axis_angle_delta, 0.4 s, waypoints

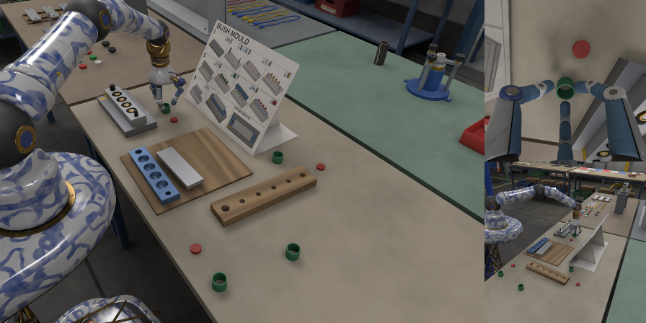R 609 308 34, 0 1 -100, -91 41 0, 36, tips 0 -28 144, 22 13 144, -22 12 144. Base. Camera -30 -622 707, 58 50 -64, 68 -73 3

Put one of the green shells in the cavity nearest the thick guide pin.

position: 0.0 0.0 -0.3; rotation: 0.26 -0.70 0.67 0.7; gripper: 4.8; thumb: 0.0 -0.4 0.2; index: 0.6 0.3 0.3; middle: -0.6 0.3 0.3
base: -0.1 0.0 0.0
